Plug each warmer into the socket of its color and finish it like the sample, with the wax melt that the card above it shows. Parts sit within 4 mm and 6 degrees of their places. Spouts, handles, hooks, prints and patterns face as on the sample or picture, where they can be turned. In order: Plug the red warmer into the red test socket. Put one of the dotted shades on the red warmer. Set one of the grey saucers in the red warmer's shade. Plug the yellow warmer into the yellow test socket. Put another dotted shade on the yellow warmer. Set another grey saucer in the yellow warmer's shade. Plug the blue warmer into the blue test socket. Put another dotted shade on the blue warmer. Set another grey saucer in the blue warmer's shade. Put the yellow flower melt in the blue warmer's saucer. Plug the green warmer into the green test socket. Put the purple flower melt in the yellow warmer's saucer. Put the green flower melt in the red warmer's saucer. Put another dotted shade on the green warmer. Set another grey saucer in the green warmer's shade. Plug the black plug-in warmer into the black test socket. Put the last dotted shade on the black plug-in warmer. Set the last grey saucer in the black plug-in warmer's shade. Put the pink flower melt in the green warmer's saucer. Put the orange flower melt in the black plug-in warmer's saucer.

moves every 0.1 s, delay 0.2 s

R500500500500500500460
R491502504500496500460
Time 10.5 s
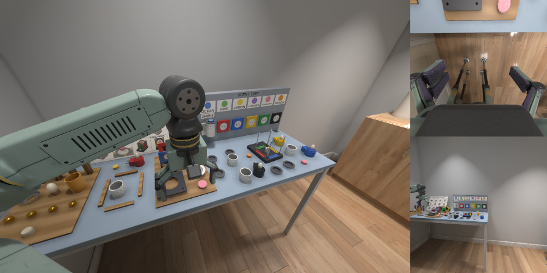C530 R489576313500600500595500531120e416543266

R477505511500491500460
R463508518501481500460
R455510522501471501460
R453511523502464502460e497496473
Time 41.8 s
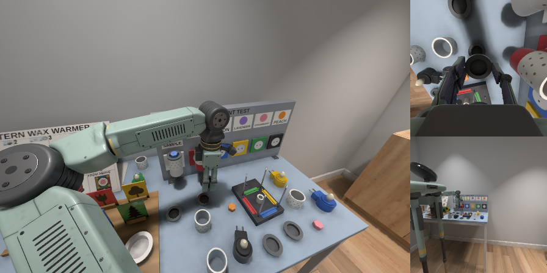C530 R502595337495600499487500599054e428544292

R496471507500521500500
R495461510500536500500
R495462513500547500500
R494465517500551500500e506508513
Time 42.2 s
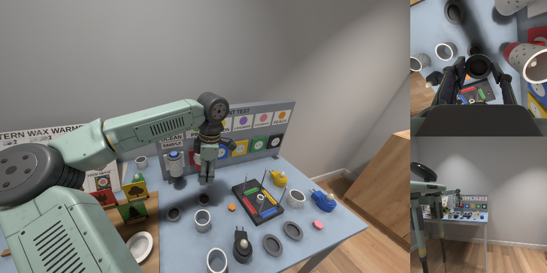C530 R501590338495600500500500600054e428544292

R493469522500554500500e508499509
R493479529500552500500e509499510
R493488536500550500500e510497510
R493497535500536501500e510500511
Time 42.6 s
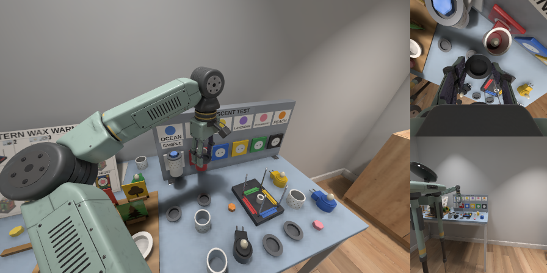C530 R498573347497600504572500570054e431546296

R495499529501521501500
R498500516501508500500
R499500506501502500500
hold
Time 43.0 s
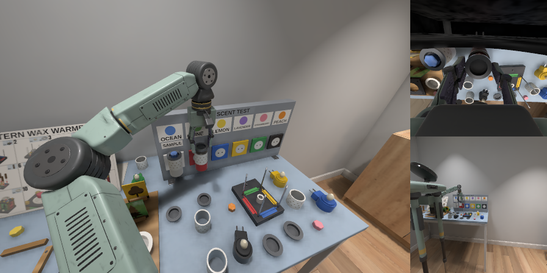C530 R496572358498600504594500533054e435546301

hold
hold
R500506500
R500512499
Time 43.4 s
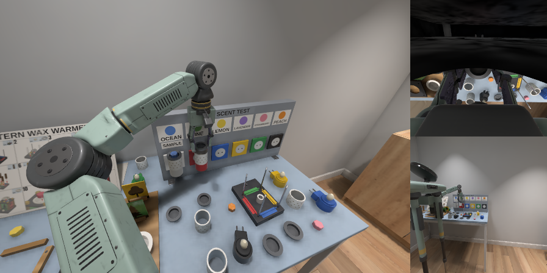C530 R496572360498600505595500532054e435547302

R500514499
R500511500
R500506500
hold
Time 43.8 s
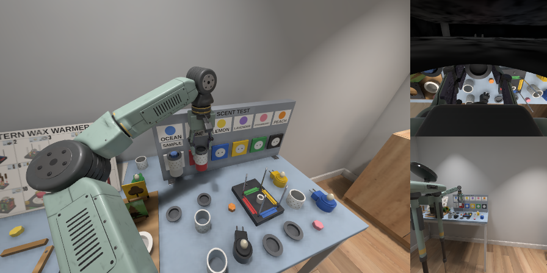C530 R496575360498600505595500532054e434548302

hold
R500500500500501500518
hold
R500500500500500500500
